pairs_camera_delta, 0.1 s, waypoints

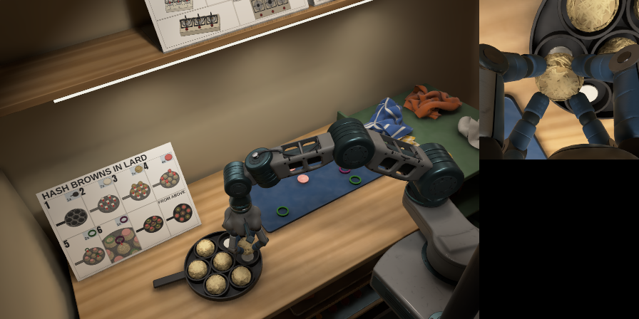R 19 245 1148, 10 75 66, -84 -29 45, 43, tips 0 -31 156, 31 0 156, 0 31 157, -29 0 156. Base. Camera 1024, -9 -75 -66

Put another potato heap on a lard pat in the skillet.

position x=+2 y=+15 z=+13 rotation rx=-0.1 ry=-0.4 rz=-0.2 grip=-15 thumb thumb_x=+0 thumb_y=+6 thumb_z=-2 index index_x=-11 index_y=+0 index_z=-4 middle middle_x=+0 middle_y=-12 middle_z=-5 ring ring_x=+9 ring_y=+0 ring_z=-4
